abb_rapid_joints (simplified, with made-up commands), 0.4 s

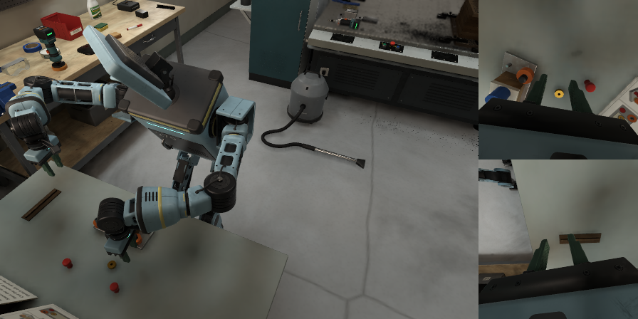R joints 141 63 -96 113 104 -98 -49, 455 -316 169, -1 0 -100, 99 17 -1, 37. L joints 124 21 -91 77 -87 91 -23, 592 109 93, 0 0 -100, 98 21 0, 42. Torso joints 360. Base. Camera 894 610 994, -65 -27 -71, -39 92 1
T_ROB_R: MoveAbsJ [140.5,62.7,-95.7,113.2,103.7,-97.6,-48.8], v10, fine, tool0;
T_ROB_R: g_MoveTo 36.9;
T_ROB_L: MoveAbsJ [124.3,21.2,-90.9,76.6,-86.8,91.4,-22.5], v10, fine, tool0;
T_ROB_L: g_MoveTo 42.1;
Set_torso [360.0];
Set_base [0.0,0.0,0.0];

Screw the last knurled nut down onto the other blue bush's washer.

T_ROB_R: MoveAbsJ [141.2,69.2,-95.3,112.1,102.5,-100.6,-56.0], v150, fine, tool0;
T_ROB_L: MoveAbsJ [120.5,5.8,-92.2,55.5,-89.4,87.9,-25.3], v300, fine, tool0;
